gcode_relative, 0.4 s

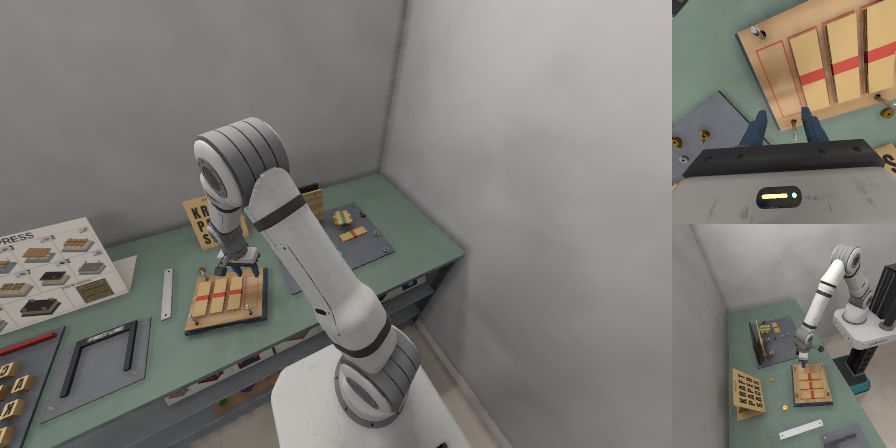R 508 215 972, 0 0 -100, 46 89 0, 49. Base. Camera -3 116 1644, 64 -29 -71, -42 -91 0

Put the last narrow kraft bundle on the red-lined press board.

G91 G1 X16.2 Y-93.1 Z-2.3 A0.2 B0.1 C-12.4 S58.1
